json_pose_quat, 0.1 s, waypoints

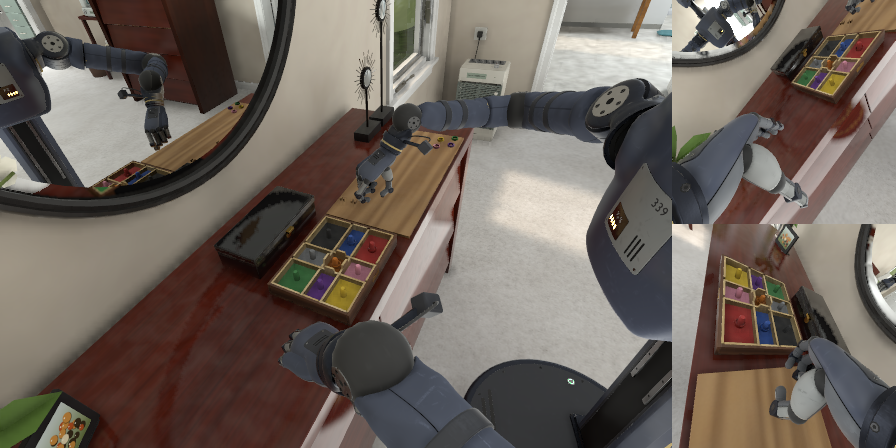R 535 -317 853, 0 0 -100, 80 60 0, 17, tips 17 24 106, 17 69 107, 6 44 74, -10 41 64, -22 40 58. L 539 226 951, 0 0 -100, -77 64 0, 96, tips 15 12 123, 21 -106 124, 4 -106 125, -13 -107 122, -28 -104 102. Base. Camera 442 475 1461, 19 -73 -65, -98 -18 -9
{"right": {"position": [0.535, -0.317, 0.853], "rotation": [0.001, 0.448, 0.894, 0.001], "gripper": 0.017, "thumb": [0.017, 0.024, 0.106], "index": [0.017, 0.069, 0.107], "middle": [0.006, 0.044, 0.074], "ring": [-0.010, 0.041, 0.064], "little": [-0.022, 0.040, 0.058]}, "left": {"position": [0.539, 0.226, 0.951], "rotation": [0.001, -0.425, 0.905, 0.001], "gripper": 0.096, "thumb": [0.015, 0.012, 0.123], "index": [0.021, -0.106, 0.124], "middle": [0.004, -0.106, 0.125], "ring": [-0.013, -0.107, 0.122], "little": [-0.028, -0.104, 0.102]}, "base": [0.000, 0.000, 0.000]}

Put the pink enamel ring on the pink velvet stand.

{"right": {"position": [0.496, -0.409, 0.845], "rotation": [0.001, 0.567, 0.823, 0.002], "index": [0.018, 0.069, 0.108], "little": [-0.022, 0.040, 0.059]}, "left": {"position": [0.539, 0.225, 0.951]}}
